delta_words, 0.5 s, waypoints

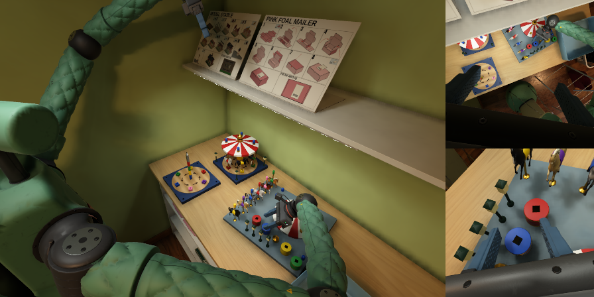R 170 887 663, -71 69 14, 19 0 98, 58. L -65 134 920, 33 94 -12, 6 -15 -99, 110. Base. Camera 968, -2 58 82, 100 4 0

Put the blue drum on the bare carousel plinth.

R down 4 tipaway 0 L left 1 up 1 tipaway 0 B500500500
